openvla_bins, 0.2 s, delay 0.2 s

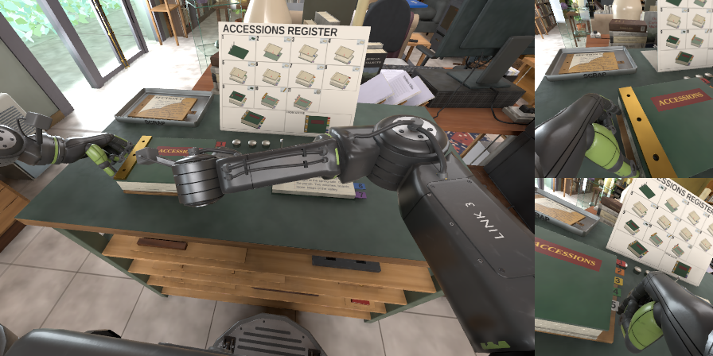R -113 2 525, -17 46 87, 29 -82 49, 0, tips 21 44 80, 17 50 125, 6 44 75, -10 40 66, -20 34 61. L -350 -34 552, 60 55 58, -3 74 -67, 60, tips 8 4 124, 13 -99 125, 6 -44 74, -10 -40 65, -21 -39 59. Base. Head 7 49. Camera 427, 0 -66 -75

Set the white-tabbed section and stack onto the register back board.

124 129 126 128 128 128 0 128 128 128 128 128 128 128 128 128 128 128 128 128 128 128 133 128 126 122 121 122 151 128 128 128 128 128 128 128 128 128 128 128 128 128 128 128 128 128 128 128 128
